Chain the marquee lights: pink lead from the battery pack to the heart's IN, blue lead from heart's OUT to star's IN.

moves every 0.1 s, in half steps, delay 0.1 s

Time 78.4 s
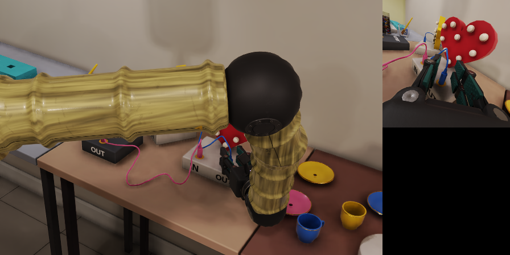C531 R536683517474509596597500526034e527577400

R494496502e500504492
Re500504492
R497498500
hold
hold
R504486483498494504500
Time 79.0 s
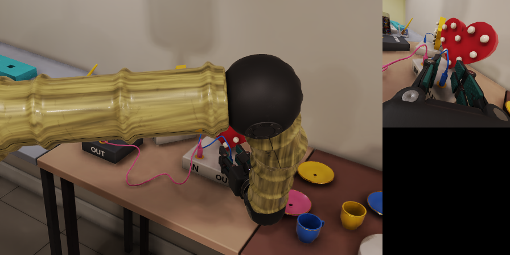C531 R536682517474509596597500526034e527577399

R511472464498486507500
R517460450497480508500
R519454443497476508500
R515450441501474501500
R509454444504474496530
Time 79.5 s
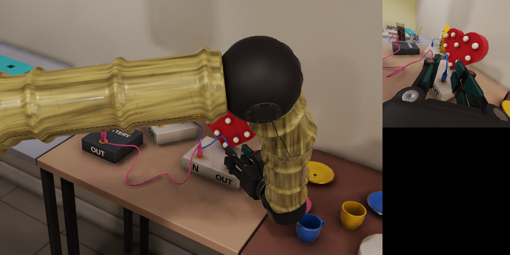C531 R539675506461509592592507539034e525569398

R502470460505478493500
R498488480506486492500
R496496493503492495500
hold
R497498500
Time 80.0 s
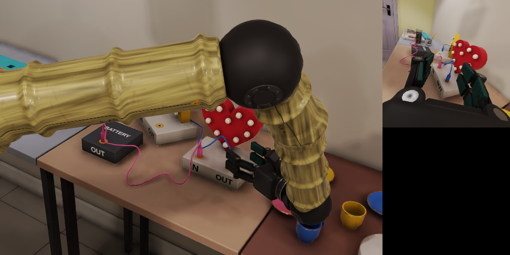C531 R540669497447509585585500553064e524564398

hold
hold
hold
hold
hold
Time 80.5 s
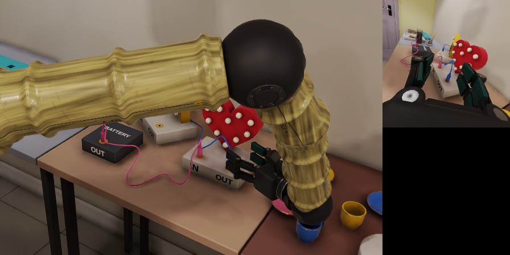C531 R540669497447509584585500553064e524564398

R494496502
hold
hold
hold
hold
hold
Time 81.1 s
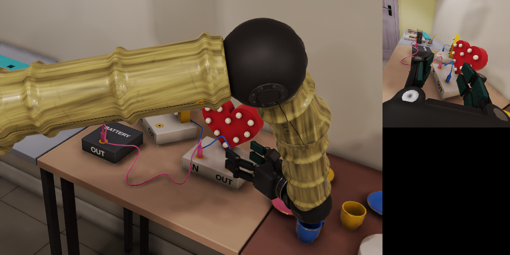C531 R540668497447509584585500553064e524563398

hold
hold
hold
hold
hold
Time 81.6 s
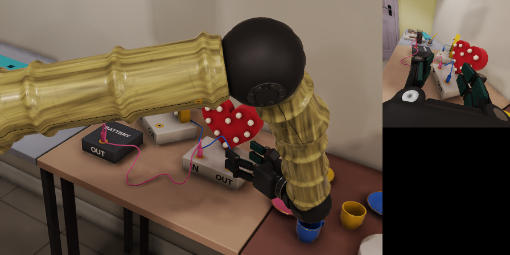C531 R540668498447509584585500553064e524563398

hold
hold
hold
hold
hold
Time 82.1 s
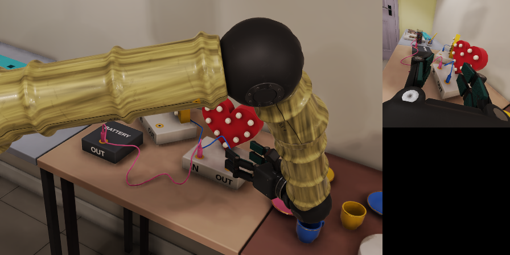C531 R540668498447509584585500553064e524564398

hold
hold
hold
hold
hold
hold
hold
hold
R496498501
done
